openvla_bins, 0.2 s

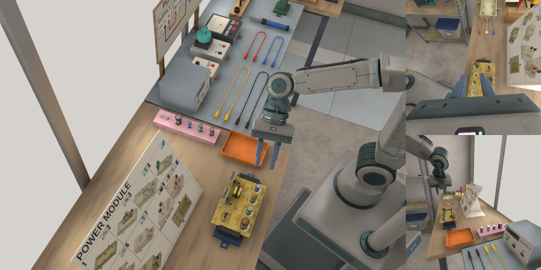R 175 80 1051, -17 96 24, -98 -19 7, 31. Camera 1140, 5 -58 -82

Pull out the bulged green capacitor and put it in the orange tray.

122 142 157 136 114 106 71
